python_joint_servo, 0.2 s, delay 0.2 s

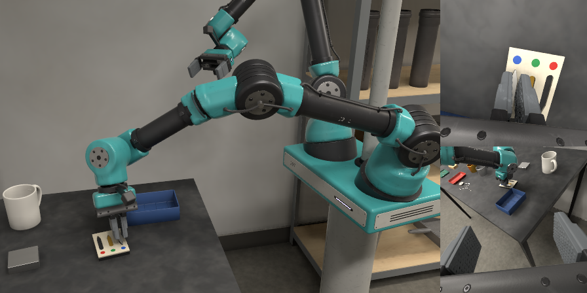R joints 20 -2 132 88 41 48, 432 -271 311, 75 57 -32, 58 -81 -7, 94. L joints -15 70 61 -42 69 -51, 795 106 36, -1 34 -94, 100 1 0, 8. Camera 920 1051 656, -35 -85 -39, -93 38 0
right.servo_j([0.353, -0.041, 2.302, 1.529, 0.722, 0.846])
right.gripper.move(0.094)
left.servo_j([-0.268, 1.221, 1.063, -0.728, 1.196, -0.896])
left.gripper.move(0.008)

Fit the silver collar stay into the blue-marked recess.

left.servo_j([-0.268, 1.226, 1.062, -0.729, 1.193, -0.893])
